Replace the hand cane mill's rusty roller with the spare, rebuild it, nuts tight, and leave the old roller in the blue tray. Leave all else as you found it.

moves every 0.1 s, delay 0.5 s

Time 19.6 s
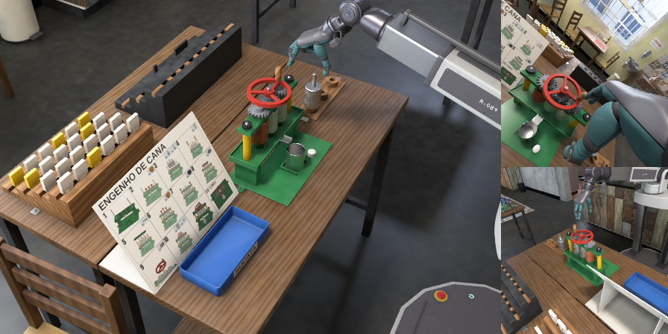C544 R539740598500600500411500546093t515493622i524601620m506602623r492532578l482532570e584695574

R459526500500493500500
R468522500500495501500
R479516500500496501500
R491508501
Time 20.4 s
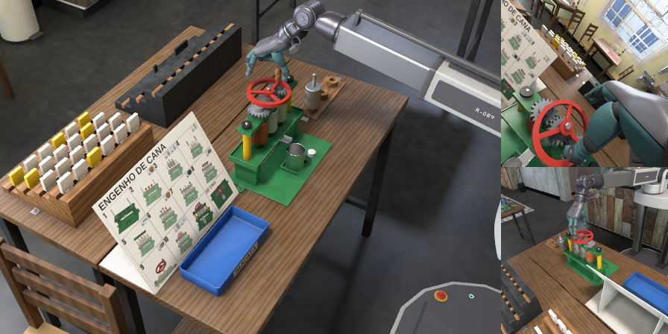C544 R509749598500600500404500529093t515493622i524601620m506602623r492532578l482532570e557703580

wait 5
R500506501
R500514501
R500517501
R500517501
R501515501
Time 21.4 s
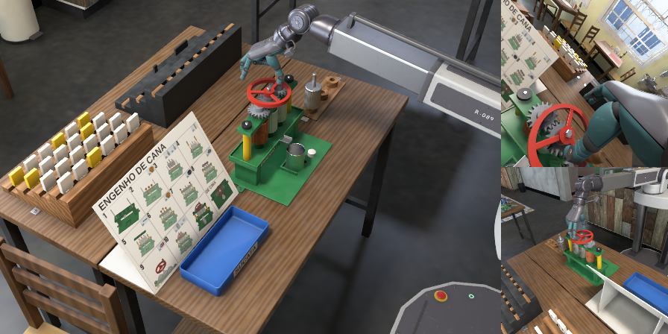C544 R508751598500600500404500528093t515493622i524601620m506602623r492532578l482532570e556704581

R501511501
R500506500
hold
hold
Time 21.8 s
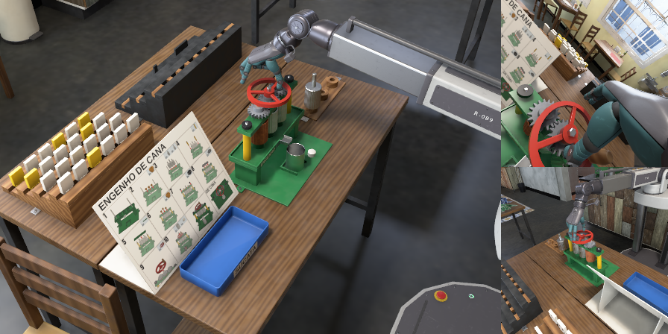C544 R507756598500600500404500528093t515493622i524601620m506602623r492532578l482532570e556709581

hold
Rt500504500i500497501m500496500
Rt500505500i500496501m500495500
Rt500505500i500496501m500495500
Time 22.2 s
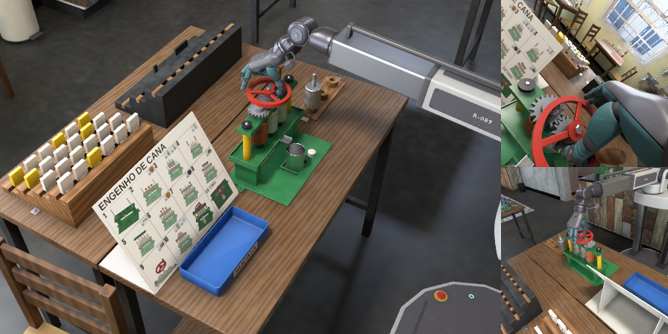C544 R508760598500600500404500528093t515493622i524601620m506602623r492532578l482532570e556712581

Rt500505500i500496501m500495500
Rt500505500i500499500m500495500
Rt500505500i500499500m500495500
Rt500505500i500496501m500495500
Rt500499500i500493502m500495500
Ri500490501m501500500
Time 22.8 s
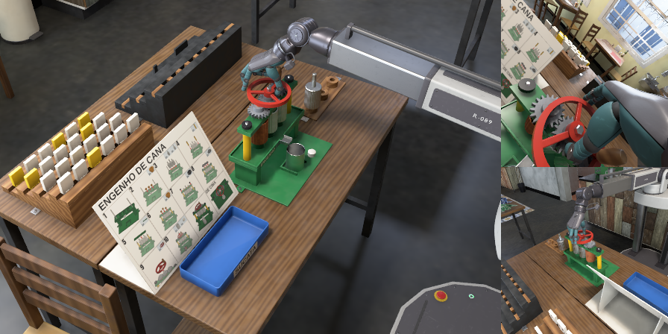C544 R508760598500600500404500528084t515498622i524597621m506597623r492532578l482532570e556712580

Rt500506500i500493501m500498500
Rt501521500i499489501m500492500r500499497l501500498
Rt502534496i499484501m500484499r500499496l501499496
Rt502537495i498480501m500483498r500499496l502499496
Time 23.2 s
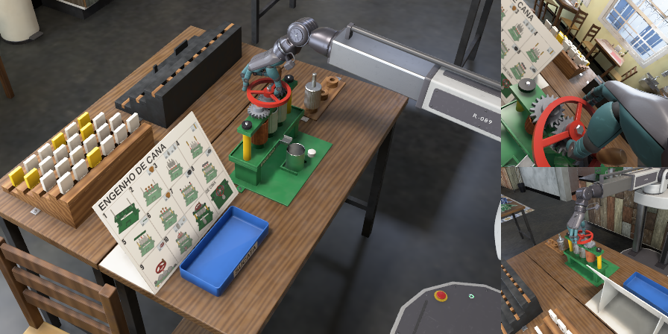C544 R508760598500600500404500528076t515502622i524593622m506592623r492532578l482532570e556712580

Rt503537494i498479500m500482497r500499496l502499496
Rr500499496l502500496
Rr500499496l501499496
Rr500499496l501499496
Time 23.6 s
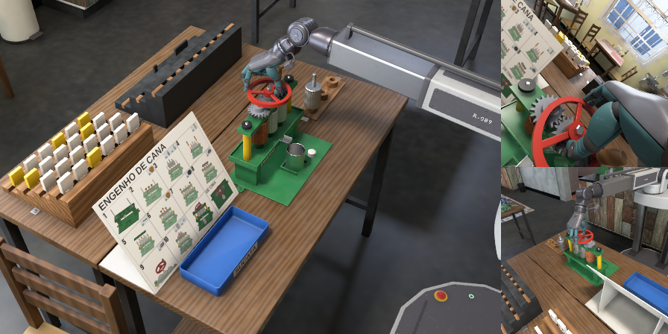C544 R508760598500600500404500528072t515503622i524590623m506590623r492531575l482532567e556712580

R500495501r500499496l500499496
R500486501t502536494r500499496
R500480501r500499496
R500477500r500499496l500501499
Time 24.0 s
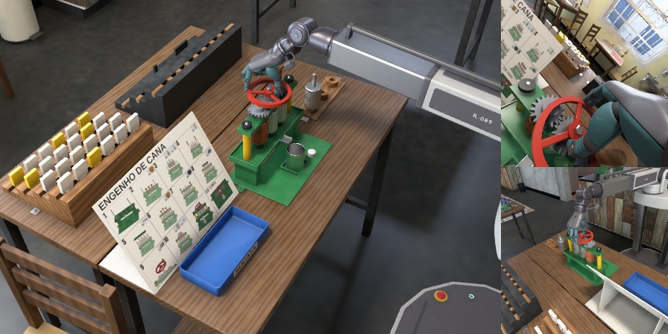C544 R508760598500600500404500528072t515503622i524590622m506590623r492530571l484531562e556712581

R500482500
R500491500
R500497501m499483498r499501498l501501499
hold
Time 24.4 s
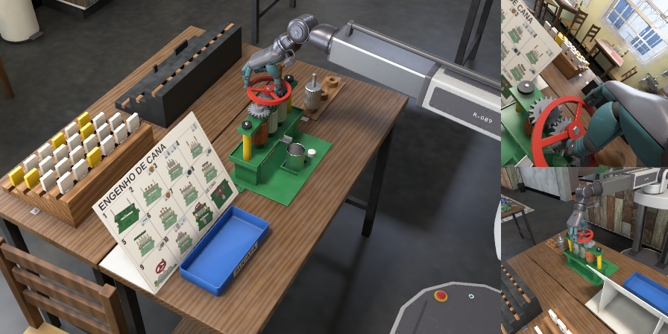C544 R508756598500600500404500528072t515503623i524590622m506590623r492528568l483530559e556708581

hold
Rm500483498r500500498
hold
hold
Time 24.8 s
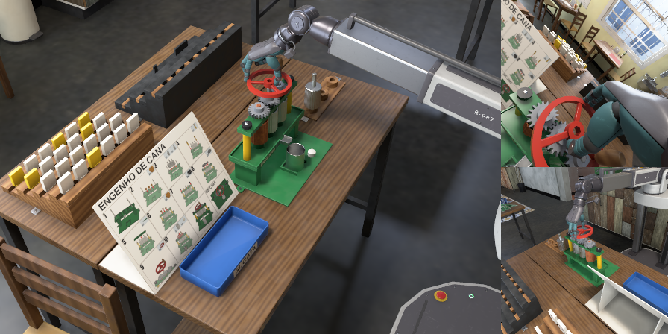C544 R507751598500600500404500528072t515503623i523590622m506590623r492528565l483531557e556704581

R511495505
R522492510
R529490514
R531490515
R528493514500500499500
R524497512
R520499510
